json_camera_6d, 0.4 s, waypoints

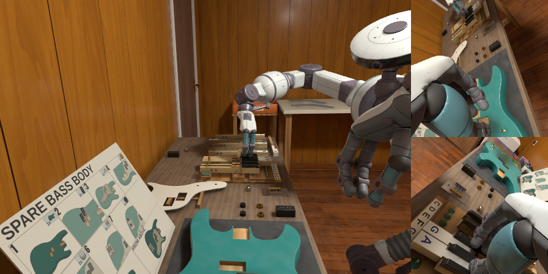R 177 60 1222, -5 97 24, -12 24 -96, 18, tips 21 39 153, 34 77 154, 9 78 155. L 265 88 476, -25 97 8, 21 13 -97, 20, tips 21 -38 153, 34 -78 154, 9 -78 155. Base. Camera 490, -4 -96 -28
{"right": {"position": [0.177, 0.060, 1.222], "rotation": [0.991, 0.083, -0.107, -0.124, 0.236, -0.964], "gripper": 0.018, "thumb": [0.021, 0.039, 0.153], "index": [0.034, 0.077, 0.154], "middle": [0.009, 0.078, 0.155]}, "left": {"position": [0.265, 0.088, 0.476], "rotation": [0.945, 0.224, 0.237, 0.212, 0.131, -0.968], "gripper": 0.020, "thumb": [0.021, -0.038, 0.153], "index": [0.034, -0.078, 0.154], "middle": [0.009, -0.078, 0.155]}, "base": [0.000, 0.000, 0.000]}

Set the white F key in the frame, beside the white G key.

{"right": {"position": [0.176, 0.044, 1.217], "rotation": [0.991, 0.083, -0.107, -0.124, 0.236, -0.964], "gripper": 0.018, "thumb": [0.021, 0.039, 0.153], "index": [0.034, 0.077, 0.154], "middle": [0.009, 0.077, 0.155]}, "left": {"position": [0.265, 0.088, 0.476], "rotation": [0.945, 0.224, 0.237, 0.212, 0.131, -0.968], "gripper": 0.020, "thumb": [0.021, -0.038, 0.153], "index": [0.034, -0.077, 0.154], "middle": [0.009, -0.078, 0.155]}, "base": [0.000, 0.000, 0.000]}
